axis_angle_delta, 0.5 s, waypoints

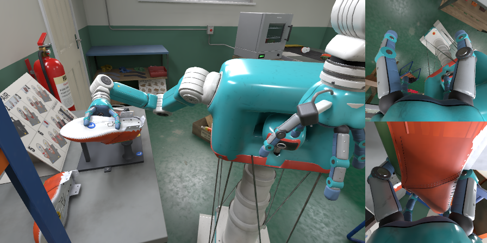R 157 -569 181, 84 36 -40, 49 -22 84, 119, tips 0 -69 122, 61 0 124, 0 63 125, -24 0 121. L 350 -56 326, 0 0 -100, 0 -100 0, 126, tips 0 73 123, 73 0 123, 0 -73 123, -73 0 123. Base. Camera 631 -230 535, -85 -13 -51, -16 99 2

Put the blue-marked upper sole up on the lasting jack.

right position: -6.9 -3.6 -0.5; rotation: 0.72 -0.30 -0.63 29.2; gripper: 10.4; thumb: 0.1 3.5 0.4; index: -5.5 0.0 -1.0; middle: 0.8 -4.0 -0.1; ring: 2.1 0.0 -0.9
left position: 0.0 0.1 0.0; rotation: -0.66 -0.75 0.04 0.1
base: 0.0 0.0 0.0
